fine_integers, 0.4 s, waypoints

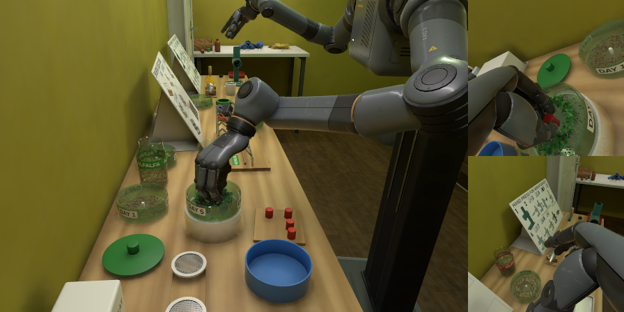R 539 -449 1136, 56 12 -82, 23 -97 1, 96, tips 17 -13 122, 29 106 123, 6 107 125, -18 107 121. L 482 357 888, 0 8 -100, -67 -74 -6, 11, tips 17 -33 124, 25 -62 126, 6 -60 124, -13 -54 121. Base. Camera 384 983 1273, 8 -90 -43, -100 -9 1
53901,-44899,113575,-29171,-3356,-9267,9600,1688,-1274,12193,2907,10605,12346,560,10710,12458,-1798,10694,12103,48211,35748,88788,-28620,11057,407,1125,1679,-3301,12363,2482,-6188,12563,560,-5964,12447,-1322,-5435,12100,0,0,0

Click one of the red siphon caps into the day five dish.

53880,-44950,113563,-29172,-3356,-9264,9600,1682,-1267,12195,2905,10593,12350,560,10697,12462,-1797,10676,12109,48170,35730,88776,-28619,11055,402,1831,1702,-2884,12346,2490,-6567,12549,560,-6325,12439,-1337,-5893,12096,0,1,10
